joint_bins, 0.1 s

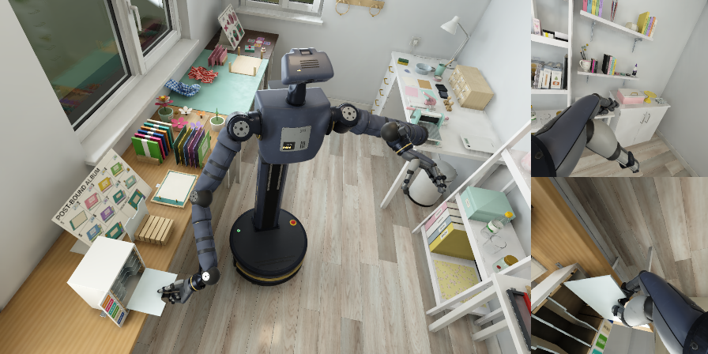R joints 27 35 -36 54 -10 -80 -70, 481 -598 64, 2 -100 4, -1 -4 -100, 0, tips 15 40 123, 23 53 125, 6 53 125, -10 43 56, -22 41 51. L joints 59 73 -30 141 37 -99 123, 493 330 550, 78 -23 -58, -41 -89 -20, 96, tips 15 12 123, 21 -106 124, 4 -106 125, -13 -107 122, -28 -104 102. Torso joints 771. Base. Camera 996 -380 1263, -65 20 -74, 21 97 8

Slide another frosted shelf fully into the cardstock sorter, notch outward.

128 129 128 128 128 128 128 1 128 128 128 128 128 128 128 128 128 128 128 128 128 128 128 128 128 128 128 128 128 128 255 128 128 128 128 128 128 128 128 128 128 128 128 128 128 128 128 128 128 128
